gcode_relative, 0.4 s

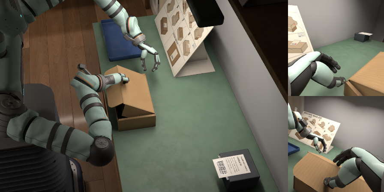R 450 11 955, 18 50 -85, 98 0 21, 45, tips 13 10 104, 18 68 106, 3 68 105. L 603 123 890, -20 -66 -73, -95 30 -1, 22, tips 13 -22 105, 18 -56 105, 3 -56 105. Base. Camera 363 -1068 2095, 12 65 -75, 98 -19 -1

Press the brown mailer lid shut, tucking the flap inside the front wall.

T1 G91 G1 X-0.3 Y-0.1 Z0.2 A0.0 B0.0 C0.0 S44.6
T1 M100 (middle) 1.0 0.1 0.3
T2 G91 G1 X16.7 Y-59.6 Z-29.0 A1.2 B0.3 C-2.1 S21.5
